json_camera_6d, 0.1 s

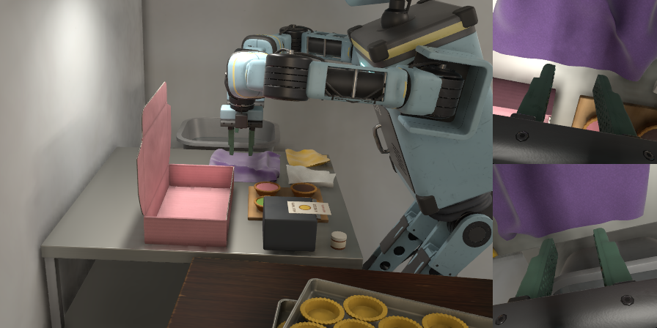R -4 -109 1712, -3 94 35, -100 -4 2, 38. L -14 -37 1517, -2 93 37, 100 4 -2, 40. Base. Camera 580, 3 -94 -35
{"right": {"position": [-0.004, -0.109, 1.712], "rotation": [-0.035, 0.352, -0.935, -0.999, -0.042, 0.022], "gripper": 0.038}, "left": {"position": [-0.014, -0.037, 1.517], "rotation": [0.034, -0.371, 0.928, 0.999, 0.035, -0.023], "gripper": 0.040}, "base": [0.000, 0.000, 0.000]}

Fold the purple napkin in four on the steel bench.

{"right": {"position": [-0.003, -0.084, 1.718], "rotation": [-0.035, 0.351, -0.936, -0.999, -0.043, 0.021], "gripper": 0.038}, "left": {"position": [-0.009, -0.014, 1.528], "rotation": [0.035, -0.357, 0.933, 0.999, 0.040, -0.022], "gripper": 0.040}, "base": [0.000, 0.000, 0.000]}
